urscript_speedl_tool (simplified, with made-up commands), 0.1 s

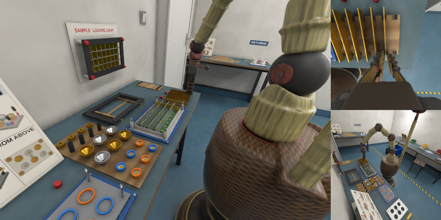R 187 371 909, 0 100 0, 29 1 96, 13. Base. Camera 412, 4 50 86, 100 -7 0

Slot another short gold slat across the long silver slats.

speedl(in_tool([0.000, 0.000, 0.000, 0.00, 0.00, 0.00]), a=5)
rq_move(230)
set_base([0.000, 0.000, 0.00])
